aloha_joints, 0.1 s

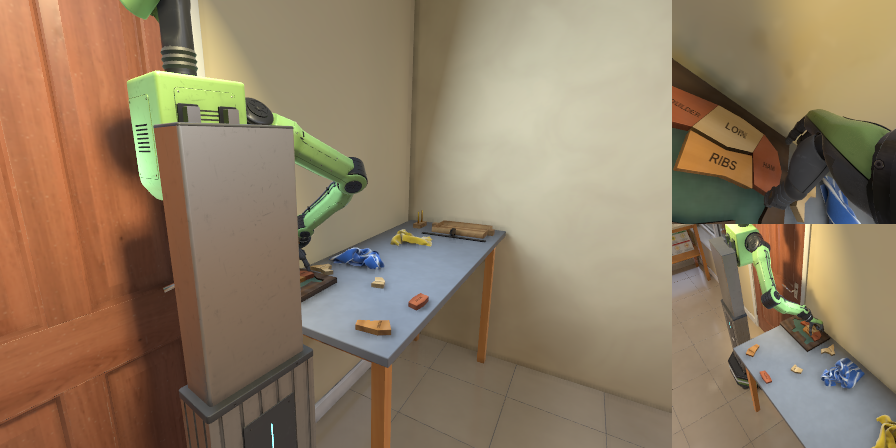R joints -41 61 96 -31 56, 292 -531 948, -5 -31 -95, 98 -18 1, 52, tips 14 1 124, 15 93 125, 6 43 72, -10 41 64. Torso joints 927. Base. Camera -674 362 1420, 64 -74 -23, -76 -65 -2
[-0.720, 1.057, 1.677, -0.533, 0.969, 0.54, 0.014, 0.001, 0.124, 0.015, 0.093, 0.125, 0.006, 0.043, 0.072, -0.010, 0.041, 0.064, 0.927, 0.000, 0.000, 0.000]

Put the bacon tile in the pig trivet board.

[-0.727, 1.061, 1.680, -0.533, 0.976, 0.55, 0.014, 0.001, 0.124, 0.015, 0.094, 0.125, 0.006, 0.043, 0.073, -0.010, 0.041, 0.066, 0.927, 0.000, 0.000, 0.000]
